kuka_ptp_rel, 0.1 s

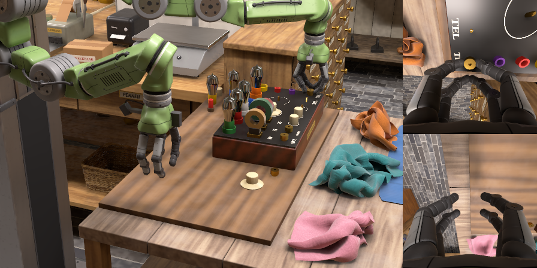R joints 11 -22 91 48 113 157 12, 472 -269 151, 0 0 -100, 0 100 0, 40, tips 18 -28 146, 18 28 146, -18 28 146, -18 -28 146. L joints 21 54 21 19 33 -112 17, 654 440 105, 0 7 -100, -100 -4 0, 16, tips 19 15 146, 18 -16 146, -18 -5 146, -18 5 146. Torso joints 750. Base. Camera 1027 -1399 821, -34 84 -43, 93 37 0

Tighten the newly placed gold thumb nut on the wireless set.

R: GRIP(40.1)
L: PTP_REL {A1 0.00, A2 0.21, A3 -1.19, A4 1.43, A5 0.44, A6 0.23, A7 -11.73}
L: GRIP(0.8)
